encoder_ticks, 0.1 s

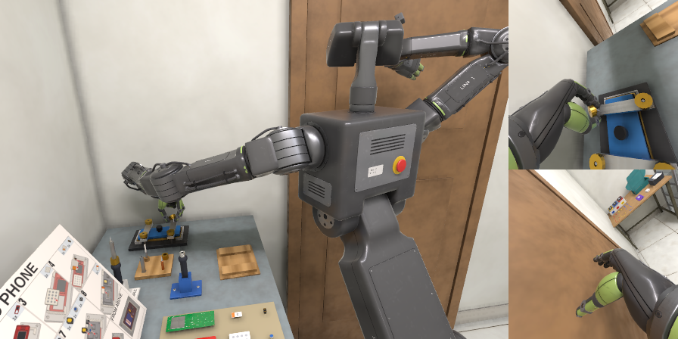R joints 34 144 30 141 -81 115 15, 218 -384 585, 82 -55 -15, -57 -80 -20, 96, tips 15 -12 123, 21 106 124, 4 106 125, -13 107 122, -28 104 102. L joints 62 50 -62 45 111 -87 -102, 511 408 57, 2 -1 -100, -1 100 -1, 15, tips 12 -31 124, 23 -57 125, 6 -65 126, -10 -43 56, -22 -42 51. Torso joints 434. Base. Camera -529 609 578, 84 -45 -32, -48 -88 -2
2433,3685,2394,3652,1127,3359,2222,96,15,-12,123,21,106,124,4,106,125,-13,107,122,-28,104,102,2755,2619,1347,2558,3305,1053,887,15,12,-31,124,23,-57,125,6,-65,126,-10,-43,56,-22,-42,51,434,0,0,2048

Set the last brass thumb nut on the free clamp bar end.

2431,3686,2394,3652,1126,3358,2223,96,15,-12,123,21,106,124,4,106,125,-13,107,122,-28,104,102,2688,2729,1344,2749,3338,1258,1148,25,14,-26,124,23,-66,125,6,-70,126,-11,-42,57,-22,-42,51,434,0,0,2048
